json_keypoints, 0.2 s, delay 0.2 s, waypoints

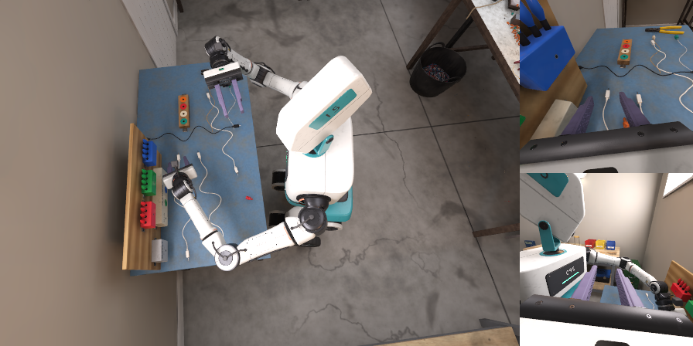R 346 -93 1171, -35 92 -15, 93 34 -10, 45. L 628 -16 842, 39 -67 -63, -86 -51 0, 62. Base. Camera 199 414 1949, 4 -35 -94, -100 -9 -2
{"right": {"points": [388.9, -203.3, 1189.2, 316.2, -103.6, 1174.5, 376.5, -81.4, 1168.2]}, "left": {"points": [581.0, 64.4, 917.2, 593.3, -36.7, 841.6, 663.6, 4.8, 841.7]}, "base": [0.0, 0.0, 0.000]}

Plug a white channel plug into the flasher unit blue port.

{"right": {"points": [388.5, -203.6, 1189.3, 320.6, -102.2, 1174.1, 371.0, -83.6, 1168.8]}, "left": {"points": [585.6, 65.6, 912.6, 609.3, -28.2, 836.7, 655.6, -1.1, 836.6]}}
